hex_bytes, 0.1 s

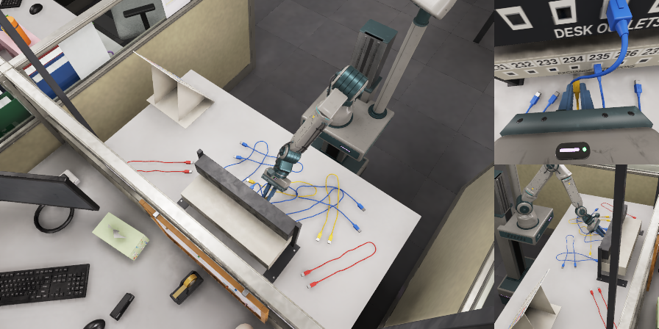R 30 1338 570, -44 72 -53, -76 1 65, 13. Base. Camera 1431, -3 88 48, 100 4 0

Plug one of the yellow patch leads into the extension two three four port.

8337FD8187FD80E7FDFFF800800800
